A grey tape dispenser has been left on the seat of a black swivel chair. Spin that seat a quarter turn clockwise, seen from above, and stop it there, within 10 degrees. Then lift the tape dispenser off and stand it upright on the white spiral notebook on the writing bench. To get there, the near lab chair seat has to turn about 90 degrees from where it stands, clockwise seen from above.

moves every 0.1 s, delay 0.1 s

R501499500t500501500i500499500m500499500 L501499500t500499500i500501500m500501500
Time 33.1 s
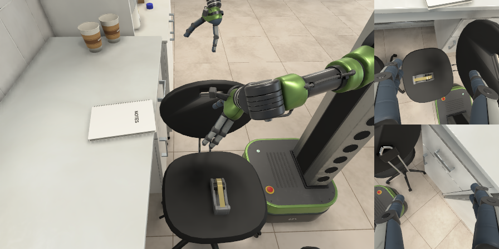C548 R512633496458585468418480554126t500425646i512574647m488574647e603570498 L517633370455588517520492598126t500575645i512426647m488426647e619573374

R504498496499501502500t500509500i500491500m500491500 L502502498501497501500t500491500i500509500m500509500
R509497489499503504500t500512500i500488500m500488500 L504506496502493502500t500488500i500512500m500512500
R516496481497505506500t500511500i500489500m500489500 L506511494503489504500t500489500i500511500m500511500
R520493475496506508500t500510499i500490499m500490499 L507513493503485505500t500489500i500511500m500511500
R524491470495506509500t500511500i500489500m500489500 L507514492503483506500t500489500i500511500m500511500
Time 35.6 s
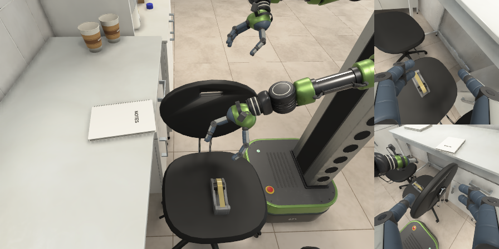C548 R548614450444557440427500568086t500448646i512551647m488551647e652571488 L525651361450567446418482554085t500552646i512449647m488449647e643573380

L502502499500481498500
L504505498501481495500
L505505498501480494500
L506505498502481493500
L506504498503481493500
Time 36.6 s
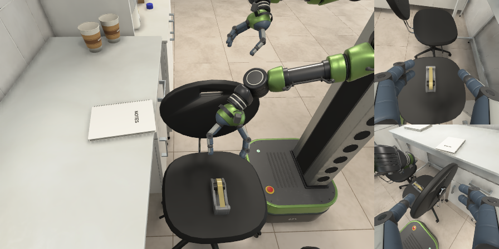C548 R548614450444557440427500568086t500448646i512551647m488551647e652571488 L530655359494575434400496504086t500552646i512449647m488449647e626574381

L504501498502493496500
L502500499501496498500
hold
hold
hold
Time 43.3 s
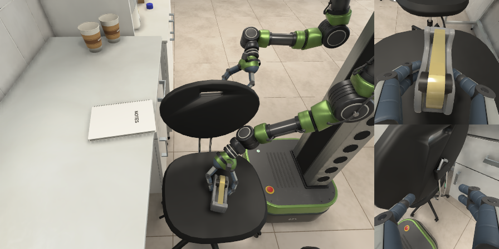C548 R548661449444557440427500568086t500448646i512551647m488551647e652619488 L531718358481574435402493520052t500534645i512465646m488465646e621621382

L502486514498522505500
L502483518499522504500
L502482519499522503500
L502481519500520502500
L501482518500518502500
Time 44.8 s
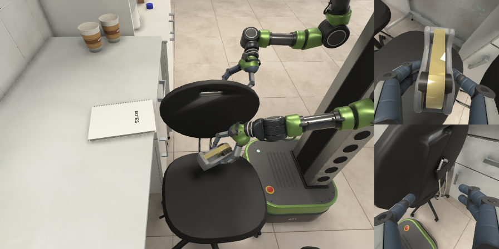C548 R548661449444557440427500568086t500448646i512551647m488551647e652619488 L529689383435571473453490588052t500534645i512465646m488465646e653619378

L488438515497519496500
L485436511496517496500
L481435507496515496500
L477435504496512497500
L473436501497510498500
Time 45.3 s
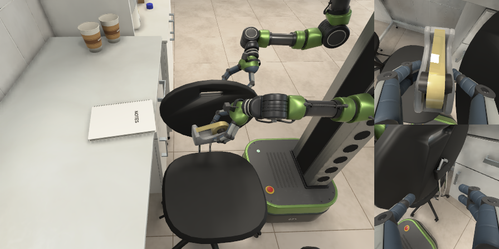C548 R548661449444557440427500568086t500448646i512551647m488551647e652619488 L523663389435575487478498598052t500534645i512465646m488465646e651620380

L469439499497508499500
L464442498498507500500
L460446498498506500500
L455450498499505501500
L451455497
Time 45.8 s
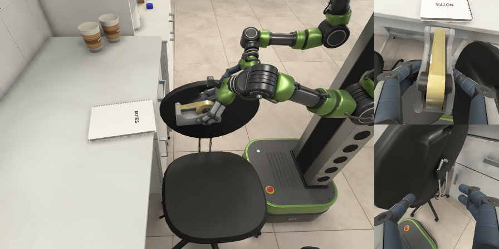C548 R548661449444557440427500568086t500448646i512551647m488551647e652619488 L507638389435576492490502599052t500534645i512465646m488465646e630621380

L447461497500502501500
L444466497500501501500
L442471498501500501500
L440476498501499502500
L438482498501497501500
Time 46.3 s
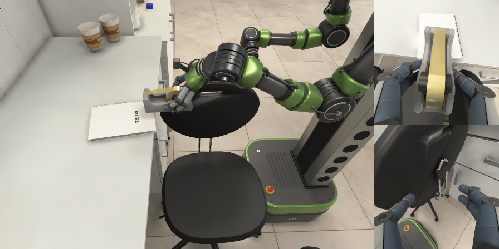C548 R548661449444557440427500568086t500448646i512551647m488551647e652619488 L482624387435575494492501600052t500534645i512465646m488465646e602616378

L438488497501496501500
L440494497501495500500
L445500497501495500500
L453505497500495499500
L462508497500495499500
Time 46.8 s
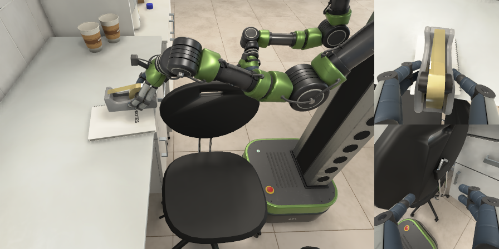C548 R548661449444557440427500568086t500448646i512551647m488551647e652618488 L455622385436576491486500599052t500534645i512465646m488465646e579604377

L474507498500496499500
hold
L497500501500499501500
hold
hold
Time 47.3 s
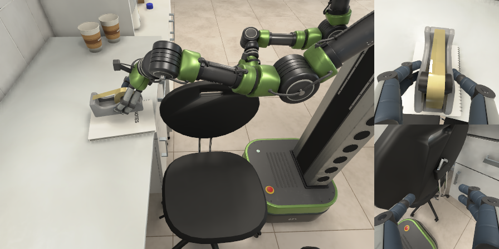C548 R548661449444557440427500568086t500448646i512551647m488551647e652618488 L446624384437577488481500598052t500534645i512465646m488465646e570597377

hold
hold
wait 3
R502499492 Lt500471491i500526493m500526493
R502498484
R503498479
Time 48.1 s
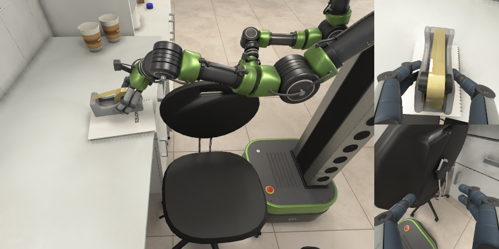C548 R548661449444557440427500568086t500448646i512551647m488551647e653618488 L446625385437577488481500598052t500534645i512465646m488465646e570597377

R504497479
R512498481
R522498483
R532498481
R540498477499499500500t500495500 L503496500
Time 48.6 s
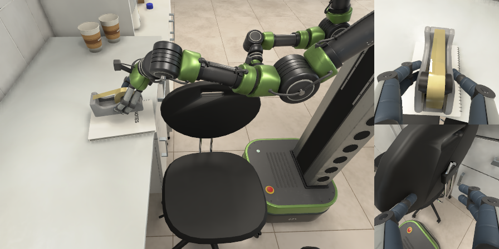C548 R552661441444558440427500568082t500452646i512551647m488551647e656618492 L446625385437577488482500598052t500534645i512465646m488465646e570597377

R547498471
R551498466t500494500
R551499460500498500500
R549499457t500495499
R545499453
